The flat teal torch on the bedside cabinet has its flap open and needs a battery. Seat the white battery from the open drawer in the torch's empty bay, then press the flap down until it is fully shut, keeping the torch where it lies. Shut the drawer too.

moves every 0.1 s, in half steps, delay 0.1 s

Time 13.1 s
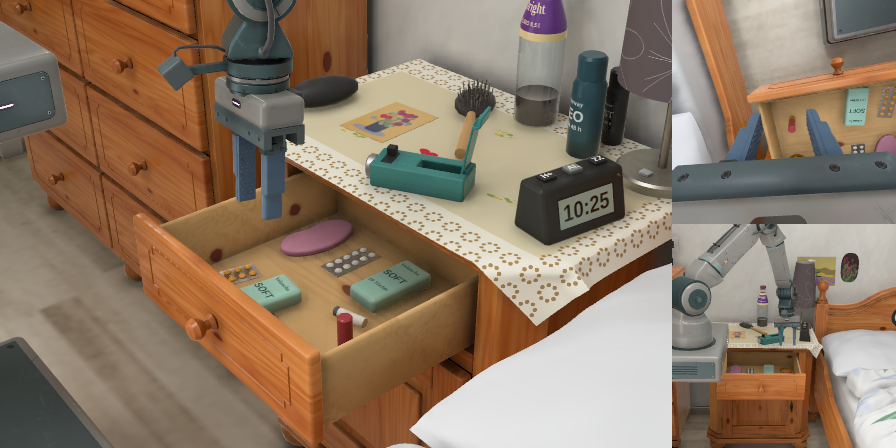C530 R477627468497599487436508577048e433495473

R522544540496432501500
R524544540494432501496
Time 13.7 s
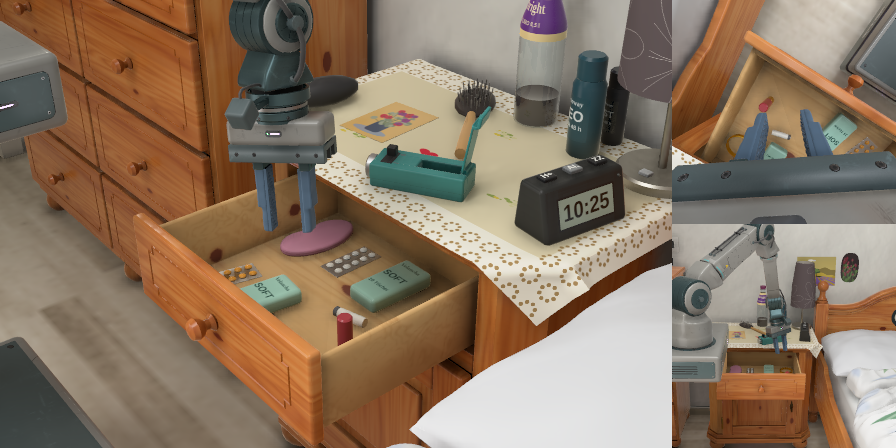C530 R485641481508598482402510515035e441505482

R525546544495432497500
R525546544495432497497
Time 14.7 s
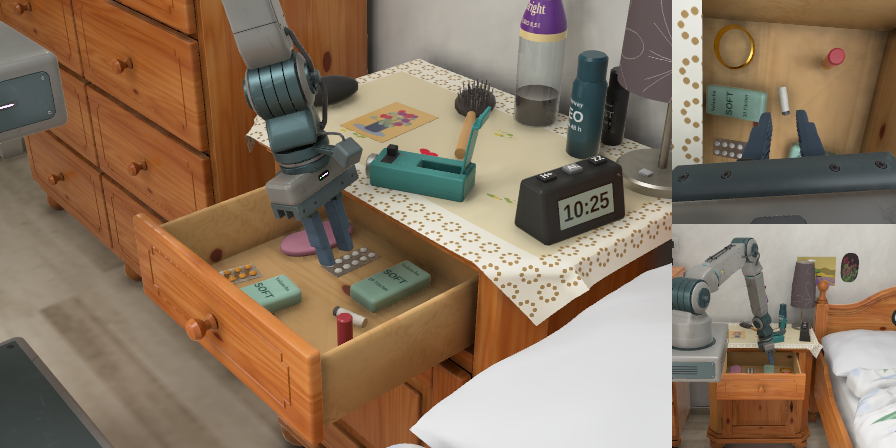C530 R497664503527596493440512421026e448526506

hold
hold
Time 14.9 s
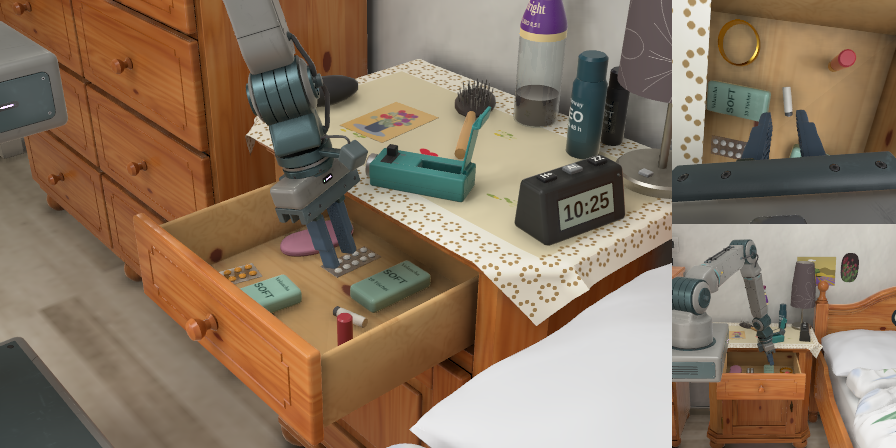C530 R497664503528596494441512420026e447527509

hold
hold
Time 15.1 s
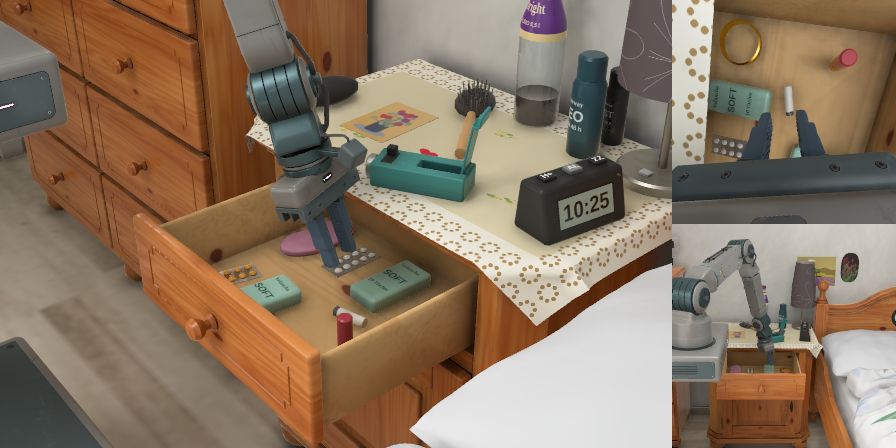C530 R497664503528596494441512420026e447527509

R498502500
R496520501
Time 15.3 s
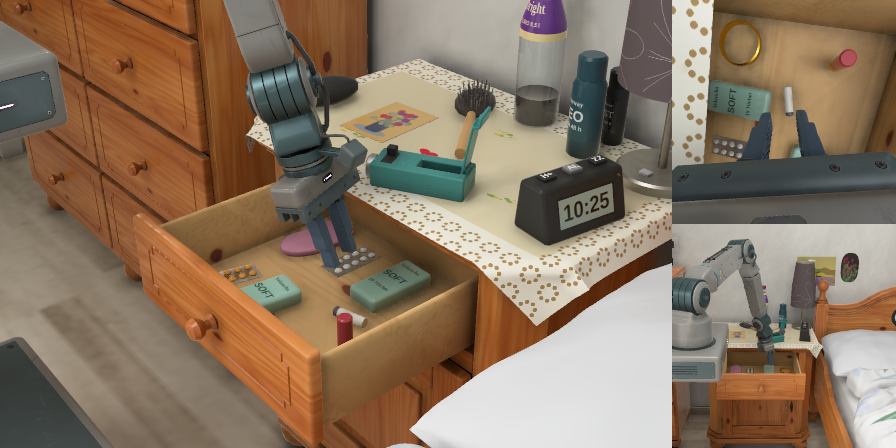C530 R497665503528596494441512420026e447527510

R491544502
R491566504
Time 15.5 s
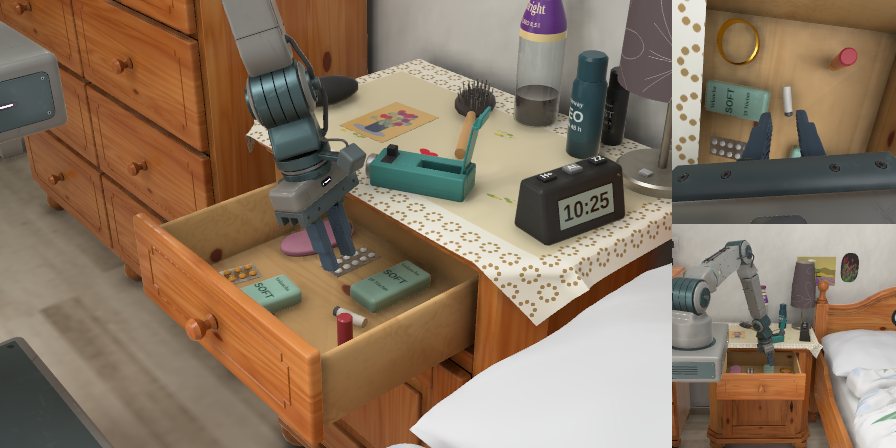C530 R496670503528596494441512420026e447531516

R491576504
R495572505
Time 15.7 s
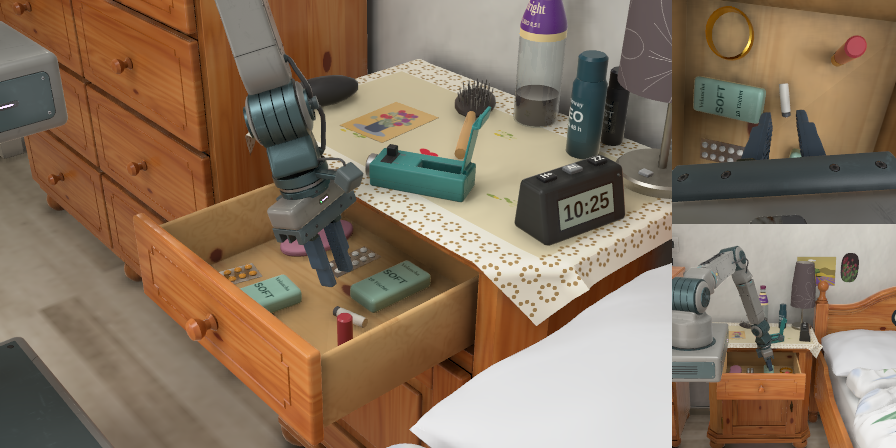C530 R495676504528596494441512420026e446540522

R501560506
R507548506
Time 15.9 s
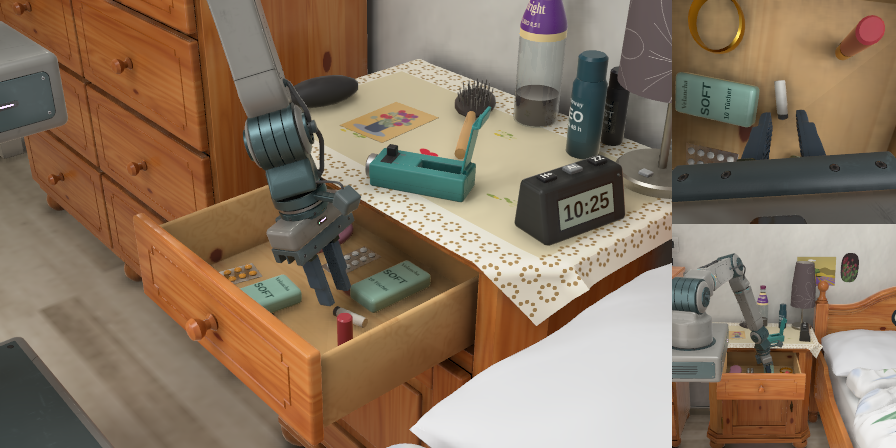C530 R495682504528596494441512420026e446546524

R505538503
R503522503
